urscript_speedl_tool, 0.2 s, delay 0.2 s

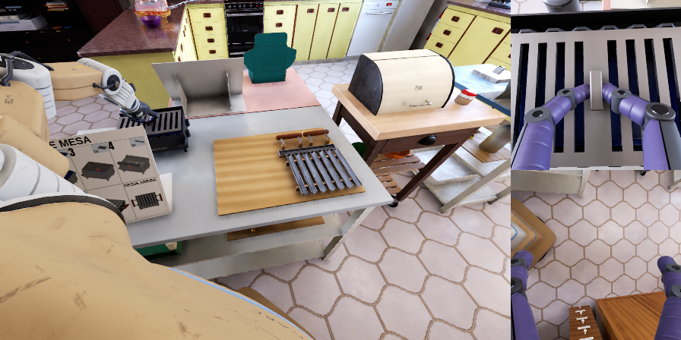R 442 178 -101, 15 90 41, 97 -21 12, 126, tips 0 -74 146, 0 74 147. L -441 471 680, -15 81 56, 97 1 25, 5, tips 0 12 145, 0 -10 146. Base. Head 34 49. Camera 611, 0 75 66, 100 0 0

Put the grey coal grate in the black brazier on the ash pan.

speedl(in_tool([0.000, 0.000, 0.000, 0.00, 0.00, 0.00]), a=5) # right
rq_move(0) # right
set_thumb([0.000, 0.000, 0.000]) # right
set_index([0.000, 0.000, 0.000]) # right
speedl(in_tool([-0.052, -0.002, 0.071, 0.00, 0.00, 0.00]), a=5) # left
rq_move(255) # left
set_thumb([0.000, 0.000, 0.000]) # left
set_index([0.000, 0.000, 0.000]) # left
set_base([0.000, 0.000, 0.00])
set_head([0.00, 0.00])
